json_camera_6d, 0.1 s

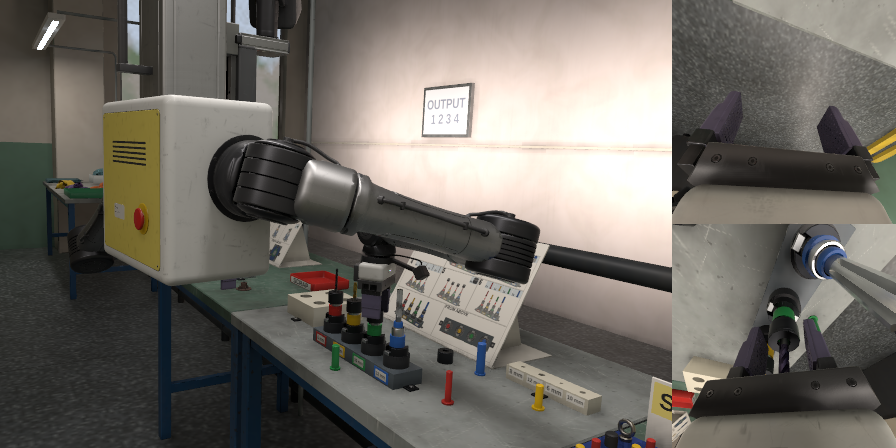R 84 180 1205, -4 99 13, -39 11 -92, 46. L -298 142 1445, -4 99 13, 62 13 -78, 94. Base. Camera 458, 4 -99 -13
{"right": {"position": [0.084, 0.180, 1.205], "rotation": [0.921, 0.088, -0.379, -0.387, 0.105, -0.916], "gripper": 0.046}, "left": {"position": [-0.298, 0.142, 1.445], "rotation": [0.785, -0.050, 0.618, 0.619, 0.125, -0.776], "gripper": 0.094}, "base": [0.000, 0.000, 0.000]}

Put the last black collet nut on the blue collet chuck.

{"right": {"position": [0.084, 0.164, 1.203], "rotation": [0.922, 0.088, -0.378, -0.386, 0.105, -0.917], "gripper": 0.046}, "left": {"position": [-0.298, 0.142, 1.445], "rotation": [0.785, -0.050, 0.618, 0.619, 0.126, -0.775], "gripper": 0.094}, "base": [0.000, 0.000, 0.000]}
